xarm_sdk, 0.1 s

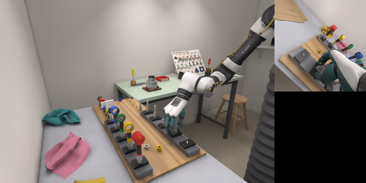R 440 -408 63, 0 -1 -100, 99 -15 0, 27, tips 15 26 124, 24 68 125, 6 68 125, -10 40 65, -22 39 59. Base. Camera 979 -102 459, -67 -66 -34, -69 72 -4
arm.set_servo_cartesian([439.9, -408.0, 63.2, -179.9, 0.5, 81.1])
arm.set_gripper_position(237)
arm.move_thumb(14.8, 26.0, 124.3)
arm.move_index(23.8, 67.6, 125.4)
arm.move_middle(6.0, 67.8, 125.0)
arm.move_ring(-10.1, 40.0, 64.8)
arm.move_little(-21.7, 39.0, 58.9)
base.move(0.0, 0.0, 0.0)

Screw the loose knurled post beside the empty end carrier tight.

arm.set_servo_cartesian([439.6, -409.1, 64.0, -180.2, -0.2, 105.1])
arm.set_gripper_position(235)
arm.move_thumb(15.1, 25.4, 124.2)
arm.move_index(23.9, 68.0, 125.4)
arm.move_middle(6.0, 68.0, 124.9)
arm.move_ring(-10.1, 40.3, 65.3)
arm.move_little(-20.6, 39.0, 59.9)
base.move(0.0, 0.1, 0.0)
